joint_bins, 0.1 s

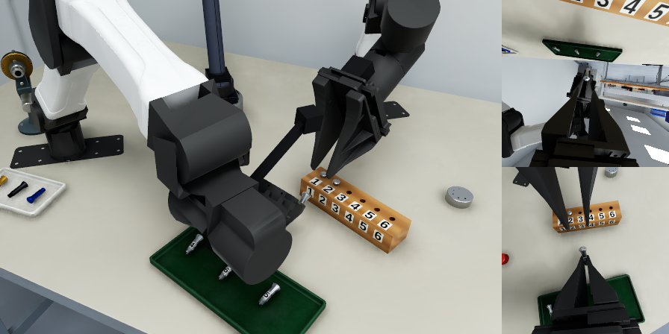R joints 27 46 63 73 49 84, 399 31 92, -32 57 -75, 86 52 3, 7. L joints 24 -11 131 5 59 -22, 371 78 129, 42 -76 -50, 88 47 3, 24. Camera 787 -128 477, -77 19 -61, 24 97 1

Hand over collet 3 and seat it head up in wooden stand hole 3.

129 126 134 122 124 133 0 129 130 128 126 128 128 80
